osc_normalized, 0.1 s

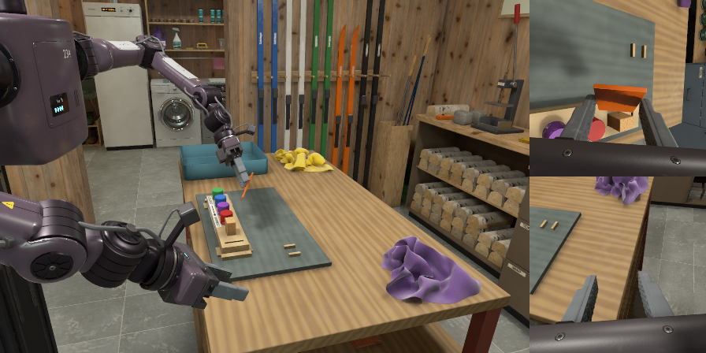R 484 -291 1034, 71 42 -57, 50 -86 0, 45. L 509 198 1022, 38 -53 -76, 9 -80 60, 49. Base. Camera 505 -786 1414, 6 93 -36, 100 -6 1

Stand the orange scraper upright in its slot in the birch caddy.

[0.000, 0.000, 0.000, 0.000, 0.000, 0.000, 0.18, -0.019, -0.071, -0.003, 0.053, -0.087, -0.167, 0.29, 0.000, 0.000, 0.000]
